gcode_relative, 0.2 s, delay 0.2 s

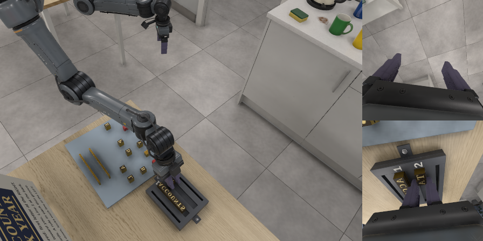R 452 -702 45, 19 -29 -94, 86 51 1, 19. L 545 18 75, 0 0 -100, 0 100 0, 94. Base. Camera 329 -1063 932, 19 56 -80, 97 -23 7

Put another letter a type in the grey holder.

T1 G91 G1 X0.0 Y0.0 Z0.0 A0.0 B0.0 C0.0 S34.3
